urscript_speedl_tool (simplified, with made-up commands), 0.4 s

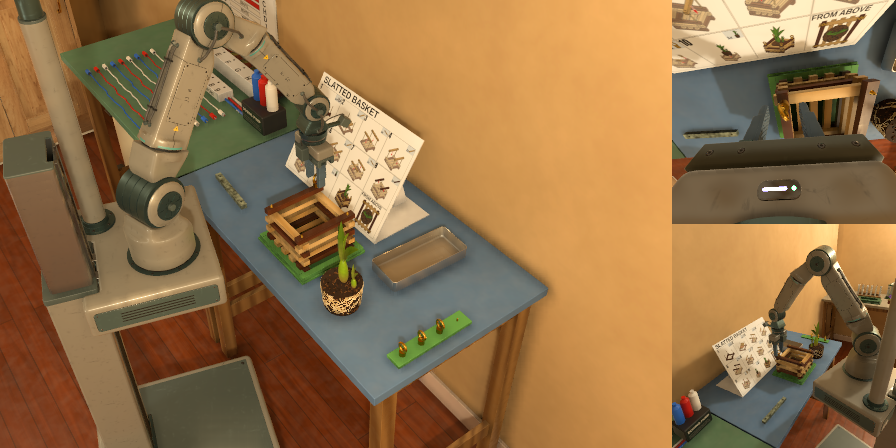R -70 1146 1469, 1 100 1, 55 0 -84, 42. Base. Camera 1298, -1 66 75, 100 2 0

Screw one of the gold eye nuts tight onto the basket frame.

speedl(in_tool([0.000, 0.000, -0.001, 0.01, 0.00, -2.19]), a=5)
rq_move(157)
set_base([0.000, 0.000, 0.000])
